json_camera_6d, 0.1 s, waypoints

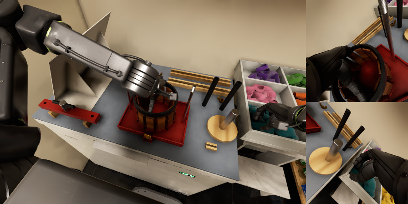R 366 70 470, -1 61 79, 13 -78 61, 26, tips 13 20 105, 19 59 105, 5 59 105, -8 34 56, -18 32 50. L 21 -10 509, 6 63 77, -29 75 -60, 81, tips 2 26 91, 17 -109 90, 3 -111 90, -10 -112 87, -26 -105 70. Base. Head 17 52. Camera 545, 0 -61 -79
{"right": {"position": [0.366, 0.070, 0.470], "rotation": [-0.992, -0.105, 0.072, 0.127, -0.783, 0.609], "gripper": 0.026, "thumb": [0.013, 0.020, 0.105], "index": [0.019, 0.059, 0.105], "middle": [0.005, 0.059, 0.105], "ring": [-0.008, 0.034, 0.056], "little": [-0.018, 0.032, 0.050]}, "left": {"position": [0.021, -0.010, 0.509], "rotation": [0.955, 0.190, -0.226, -0.290, 0.750, -0.595], "gripper": 0.081, "thumb": [0.002, 0.026, 0.091], "index": [0.017, -0.109, 0.090], "middle": [0.003, -0.111, 0.090], "ring": [-0.010, -0.112, 0.087], "little": [-0.026, -0.105, 0.070]}, "base": [0.000, 0.000, 0.000], "head": [0.299, 0.913]}

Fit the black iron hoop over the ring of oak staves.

{"right": {"position": [0.366, 0.070, 0.470], "rotation": [-0.992, -0.104, 0.073, 0.127, -0.783, 0.608], "gripper": 0.026, "thumb": [0.012, 0.020, 0.105], "index": [0.019, 0.059, 0.105], "middle": [0.005, 0.058, 0.105], "ring": [-0.008, 0.034, 0.055], "little": [-0.018, 0.033, 0.050]}, "left": {"position": [0.020, -0.011, 0.509], "rotation": [0.956, 0.195, -0.221, -0.290, 0.752, -0.592], "gripper": 0.081, "thumb": [0.012, 0.029, 0.092], "index": [0.018, -0.106, 0.093], "middle": [0.004, -0.106, 0.094], "ring": [-0.011, -0.108, 0.090], "little": [-0.025, -0.102, 0.074]}, "base": [0.000, 0.000, 0.000], "head": [0.297, 0.913]}
